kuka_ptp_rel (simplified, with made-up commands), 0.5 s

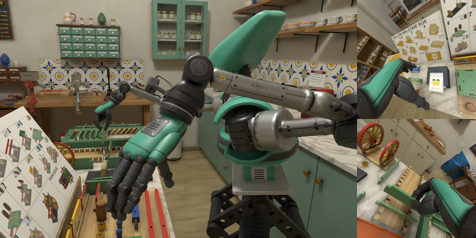R joints 79 25 -46 68 54 -77 6, 684 -143 1007, 0 0 -100, 92 39 0, 2, tips 16 39 124, 24 56 125, 7 56 125, -10 43 56, -22 42 51. L joints 77 143 -50 125 93 -76 48, 236 567 1133, 1 0 -100, -57 -82 0, 96, tips 15 12 123, 21 -106 124, 4 -106 125, -13 -107 122, -28 -104 102. Torso joints 234. Base. Camera 105 936 1366, 19 -95 -25, -98 -20 2

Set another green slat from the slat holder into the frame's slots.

R: PTP_REL {A1 0.01, A2 -0.13, A3 0.01, A4 -0.28, A5 -0.03, A6 0.08, A7 -0.14}
R: GRIP(0.0)
L: PTP_REL {A1 -0.35, A2 0.30, A3 -0.27, A4 0.12, A5 0.04, A6 0.59, A7 0.02}
